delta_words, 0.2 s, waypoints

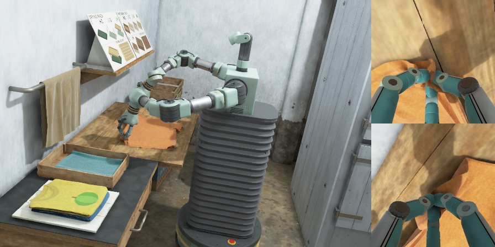R -250 687 2050, -51 86 4, 86 51 4, 0, tips 0 -5 147, 5 4 148, -10 6 147. L -250 754 1729, -27 96 4, -96 -27 -2, 3, tips 0 5 147, 10 -7 146, -8 -7 147. Base. Camera 1593, 4 35 94, 99 -11 0

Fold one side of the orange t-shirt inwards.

R right 20 down 4 tipright 1 open 38t500529480i467480469m532480471 L right 10 up 2 tipaway 1 tipleft 3 open 31t500473481i469519474m532522471 B500500500
